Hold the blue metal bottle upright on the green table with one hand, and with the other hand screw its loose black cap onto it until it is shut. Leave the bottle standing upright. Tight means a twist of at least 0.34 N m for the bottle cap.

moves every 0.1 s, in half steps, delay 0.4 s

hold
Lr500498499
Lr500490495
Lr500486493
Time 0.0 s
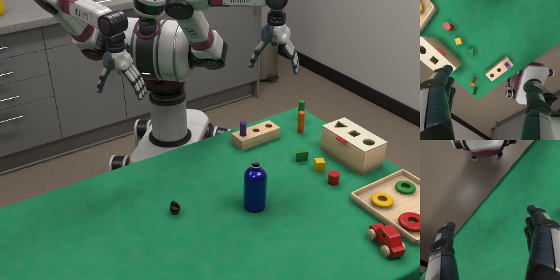C532 R424700655500600500598500478126t500425645i523574647m500574647r477574647e364636707 L552685666500600500402500522126t500576645i523426647m500426647r477426647e475635685

Lr500480489
Lr500484491
Lr500487491
Lr500491492
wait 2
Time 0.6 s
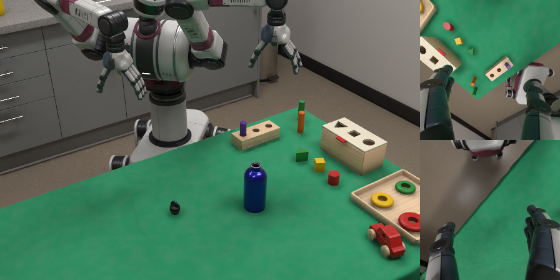C532 R424700655500600500598500478126t500425645i523574647m500574647r477574647e364636707 L552685666500600500402500522126t500576645i523426647m500426647r477413640e475635685

Rr500503499
Rr500511495 Lr500499500
Rr500517491
Rr500519489
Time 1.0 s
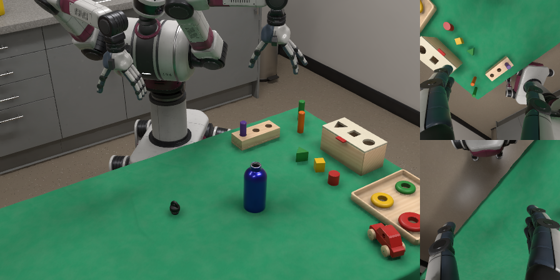C532 R424700655500600500598500478126t500425645i523574647m500574647r477574647e364636707 L552685666500600500402500522126t500576645i523426647m500426647r477400631e475635685

Rr500514491
Rr500512491
Rr500509493
hold
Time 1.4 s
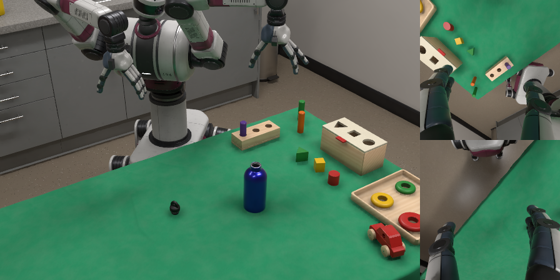C532 R424700655500600500598500478126t500425645i523574647m500574647r477582643e364636707 L552685666500600500402500522126t500576645i523426647m500426647r477397628e475635685

Rr500504497
R501492503 L501494503
R502476505497500501500e509478518 L502480505497500501500e505472525
R501458507e519456530 L503462508e512444551
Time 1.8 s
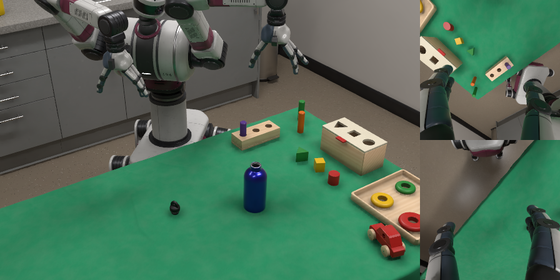C532 R424700655500600500598500478126t500424645i523574647m500574647r477599632e364636707 L552685666500600500402500522126t500576645i523426647m500426647r477397629e475635685

R502442510497500501500e523446534 L503446513496500500500e518426570
R503440508497500501500e523450530 L500440509e520426571
R499454497e521458524 L499452497e523432561
R498458495e520460519 L500456496e524438555
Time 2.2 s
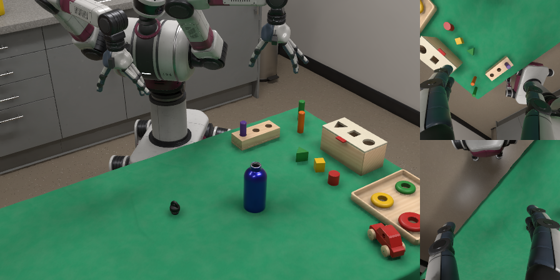C532 R424699655500600499598500478126t500424645i523574647m500574647r477603629e365635709 L552683666500600500402500522126t500576645i523426647m500426647r477397629e476633687

R500458500e520462519 L500458500e523440548
R502458501e519462516 L499456502e524442546
R499462497501500498500e518466514 L497460496e527444540
R498466495e517468511 L499462493e528446539
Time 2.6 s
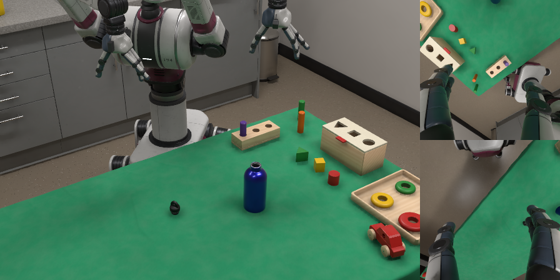C532 R424686656499600497598500478126t500424645i523574647m500574647r477603629e370624715 L552671668499600498402500522126t500576645i523426647m500426647r477397629e480617701

R498468495e518470509 L499464493502500501500e528448534
R499472497502500501500e515474505 L498470495e529450531
R500484496e513480500 L499482493503500499500e527454527
R499500493503500499500e506492496 L497496492e520472519
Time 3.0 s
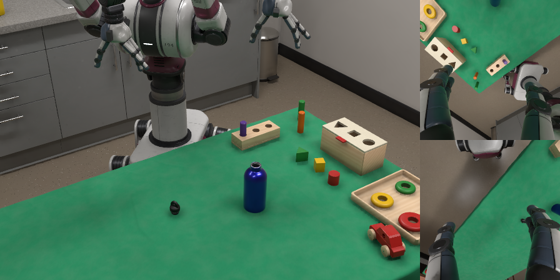C532 R424677656500600498598500478126t500424645i523574647m500574647r477603629e374616719 L552662668500600498402500522126t500576645i523426647m500426647r477397629e485605711

hold
hold
hold
hold
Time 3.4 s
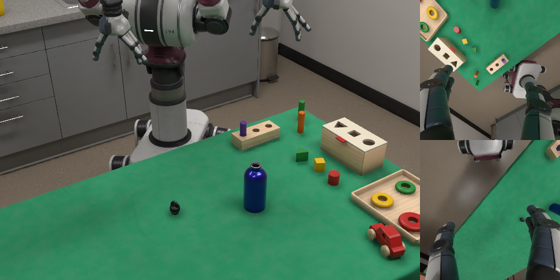C532 R424671656499600499598500478126t500424645i523574647m500574647r477603629e377611720 L552656667499600500402499522126t500576645i523426647m500426647r477397629e491595717

R499498502500498500500t500501500i500499500m500499500 L498500499t500499500i500501500m500501500
R489510499500484500500t500509500i500491500m500491500 L480514481497504501500t500491500i500509500m500509500e478512482
R477524502500466500500t500512500i500488500m500488500 L457528460496506500500t500488500i500512500m500512500e463522472
R464538504500448500500t500511500i500489500m500489500 L433542442495510502500t500489500i500511500m500511500e457524474
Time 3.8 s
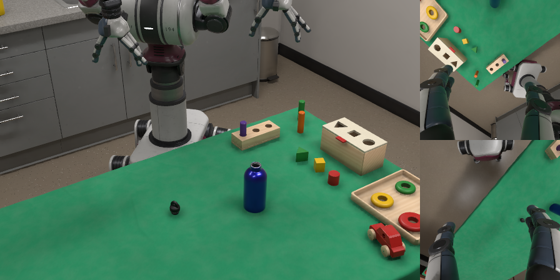C532 R424672655500600500598500478126t500424645i523574647m500574647r477603629e377611719 L552656666500600501402500522126t500576645i523426647m500426647r477397629e492594718

R459546506498434499500t500509499i500490499m500490499 L418552427492512503500t500491499i500511499m500511499
R460552504498428499500t500507499i500489499m500489499 L413560420492514503500t500493500i500511500m500511500
R460554504500426500500t500506500i500489500m500489500 L411564419490514502500t500494500i500511500m500511500
R462556503500426500500t500506500i500488500m500488500 L411566419489514504500t500494500i500512500m500512500
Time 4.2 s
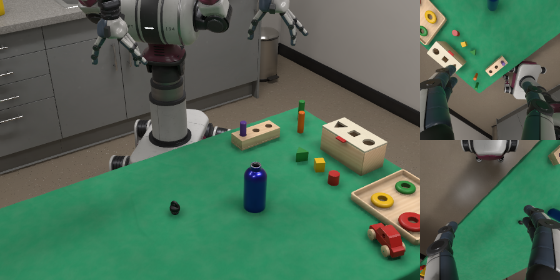C532 R421675655500600500599500490117t500431646i523566647m500566647r477603629e374612719 L548659662500600499403500524117t500569646i523434647m500434647r477397629e488596715

R464558504500428500500t500507500i500487500m500487500 L411566419489512504500t500493499i500512500m500512500
R469560504500428500500t500508500i500488500m500488500 L413568420491512504500t500492499i500512500m500512500
R470562505500428500500t500509500i500495500m500495500 L415572421490514506500t500491499i500505500m500505500
R471562503500426500500t500510500i500496500m500496500 L416574422490514506500t500491500i500505500m500505500e494532463
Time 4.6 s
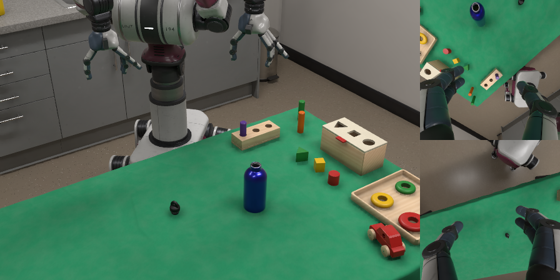C532 R413685656500600499592500540095t500441645i523553646m500553646r477603629e363617717 L530672646498600494406500533095t500559646i523447647m500447647r477397629e480601710

R474562503500426500500t500510500 L417576424491514504500t500490500e509526464
R479564503500428500500t500510500 L419578425489514504500t500495500i500501500m500501500e514530460
R481566502500428500500t500504500i500494500m500494500r500498501 L421582426488514505500t500495500i500506499m500506499r500501501
R481566502500428500500i500499500m500499500r500500499 L423588427490514506500t500498500i500501500m500501500r500500499
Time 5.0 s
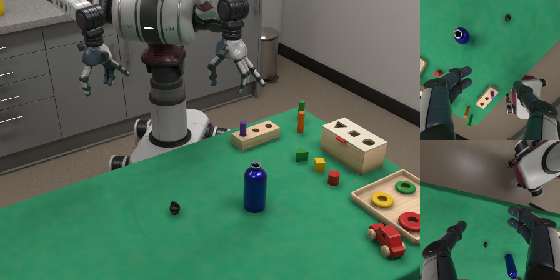C532 R406698657501600500559500581075t500448645i523540647m500540647r477603629e353626715 L511686629494599489409500542074t500552645i523459647m500459647r477397629e476608702

R483566503500426500500t500504500i500497500m500497500r500499500 L423590430490512506500t500495500i500503500m500503500r500501500
R487566503500426500500t500503500i500502500m500502500r500502499 L431596433490512506500t500487498i500507499m500507499r500502502
R491568500498428499500r500500501 L435602438490514506500t500498500i500500501m500500501r500498498
R493568501498428499500r500501500 L443610444490514506500t500499500i500497500m500497500
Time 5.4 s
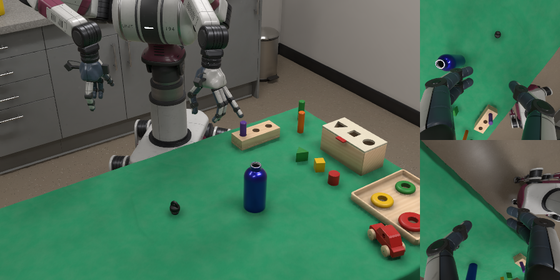C532 R401712657501600500509500600063t500457645i523538647m500538647r477602630e347635713 L494703613490598484414500551065t500544645i523462647m500462647r477398629e477616693

R495566502500428500500 L450612452490514506500t500503501
R497556501500438500500 L466602465492510507500r500496496e510580467
R498546499500452500500 L480584477493508505500e508566475
R500530500500468500500 L490560488494506504500r500497498
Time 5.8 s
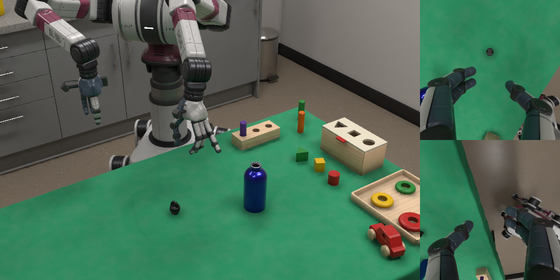C532 R398726658501600500457500590060t500460645i523537647m500537647r477603629e344645711 L479723599485597480420500559051t500536644i523467646m500467646r477401633e476632682

R499518502500480500500 L496538494495504502500
R499508502498490499500 L501518498r500496496
R499506502500496500500 L501508498r500498498
R500502500500498500500
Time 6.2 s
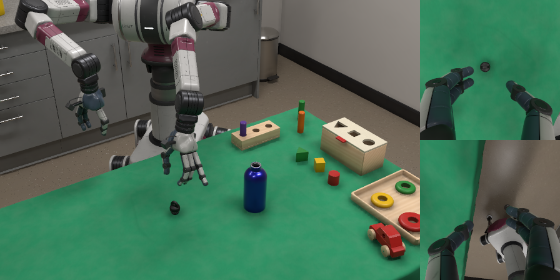C532 R397738658500600501421500562060t500460645i523538647m500538647r477603629e343653709 L471745592480595477425499566059t500539645i523462646m500462646r477401632e478649674

hold
hold
hold
hold
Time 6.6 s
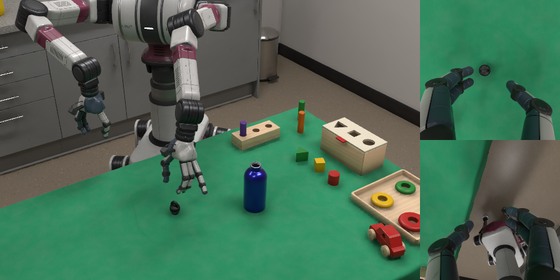C532 R397741658501600501416500554060t500460645i523538647m500538647r477603629e343654708 L471750591478595476426500567060t500540645i523462646m500462646r477398629e479653673

L508514497t500496500i500504500m500504500
L517530493t500495500i500505500m500505500
L513550487501502503500t500495500
L502560483t500495500i500505500m500505500
L494560486t500496499i500503500m500503500r500501501
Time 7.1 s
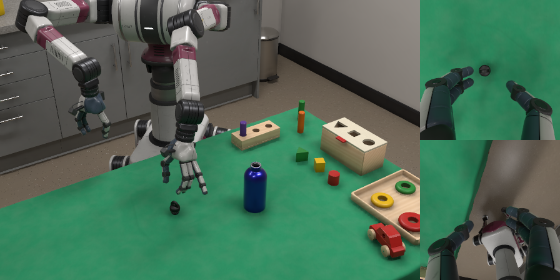C532 R397741658501600501415500553060t500460645i523538647m500538647r477603629e343654708 L471750591478595476426500567060t500540645i523462646m500462646r477397629e479653673

L493550487t500489498i500508499m500508499r500505504
R500500500 L494536490t500497500i500502500m500502500r500500501
L495524493t500492499i500506499m500506499r500503503
L496512496t500503501i500498501m500498501r500497498
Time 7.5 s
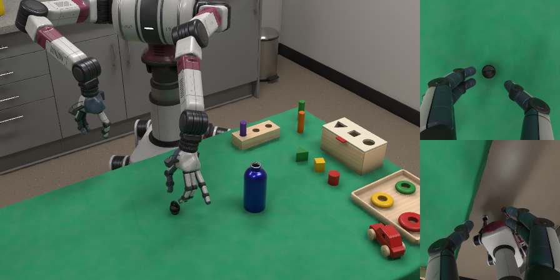C532 R397741658501600501415500553060t500460645i523538647m500538647r477603629e343654708 L473760589477595477427499568051t500535645i523467646m500467646r477397629e483662670

L498506499
hold
hold
hold
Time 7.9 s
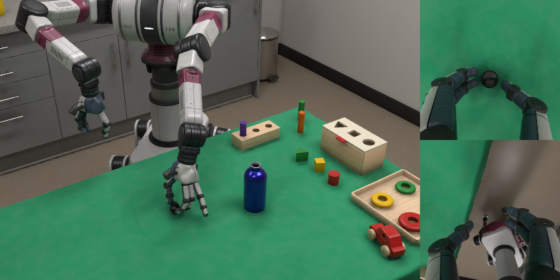C532 R397741658501600501415500553060t500460645i523538647m500538647r477603629e343654708 L471768587477594476427499568039t500529644i523472646m500472646r477399631e484672669

L501502498500498500500t500495500i500505500m500505500
L501504498500496500500t500488500i500513500m500513500
L501504498500496500500t500488500
Lt500488500i500513500m500513500
Lt500498499i500502499m500502499
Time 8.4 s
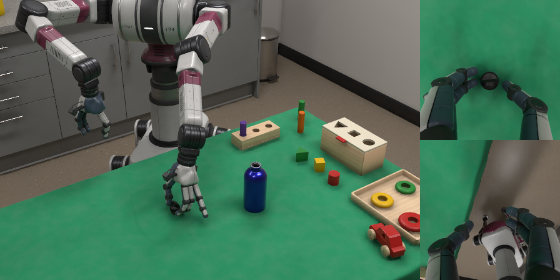C532 R397741658501600501415500553060t500460645i523538647m500538647r477603629e343654708 L471769586477594476426499568044t500531645i523470647m500470647r477398630e484673669

Lt500491496i500505497m500509496r500501501
Lt500481491i500511494m500517492r500504503
Lt500475488i500517493m500522491r500507506
Lt500479491i500513495m500520493r500507506
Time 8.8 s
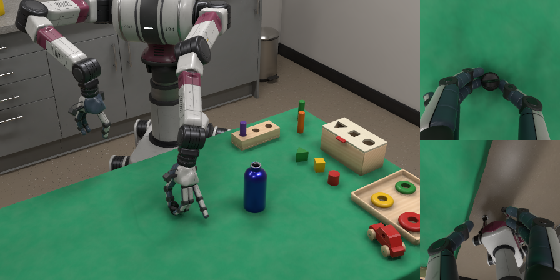C532 R397741658501600501415500553060t500460645i523538647m500538647r477603629e343654708 L471769586478594476425499566027t500523646i523482647m500478648r477398630e484674669

L500500500t500483494i500510497m500517494r500506505
Lt500484494i500509497r500507505e518496496
Le532492494
Le535492493
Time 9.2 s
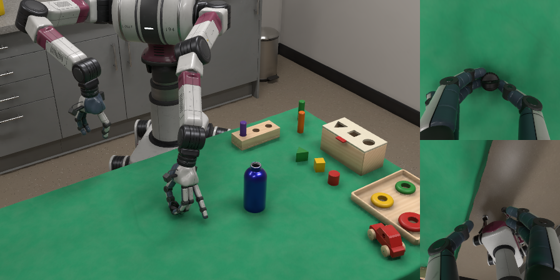C532 R397741658501600501415500553060t500460645i523538647m500538647r477603629e343654708 L471769586478594476425499566024t500521644i523484645m500479647r477402633e484674669

Lr500503502e533494492
Lr500504502e535496493
Le534498495
Le533502497
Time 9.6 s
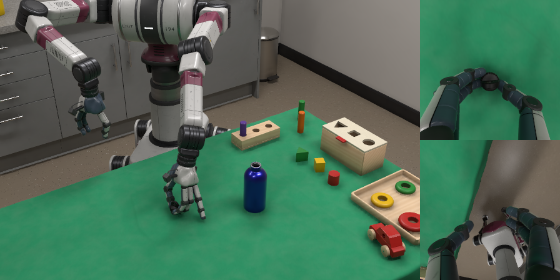C532 R397741658501600501415500553060t500460645i523538647m500538647r477603629e343654708 L471769586478594476425499566024t500521644i523484645m500479647r477409639e487673668

Lr500504502e533504497
L500500500r500505502e533508497
Le532510498
Lr500504502e532512498
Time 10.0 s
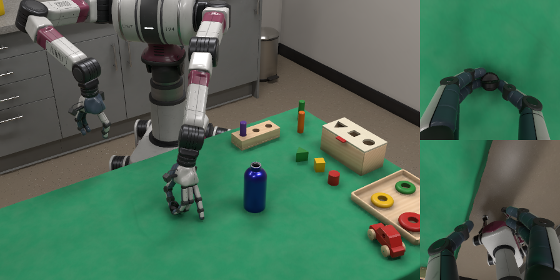C532 R397741658501600501415500553060t500460645i523538647m500538647r477603629e343654708 L471769586478594476425499566024t500521644i523484645m500479647r477414641e494672667

Lr500504502e530514499
L500500500e530516499
L497480505501498498500e525486499
L493456519501492498500
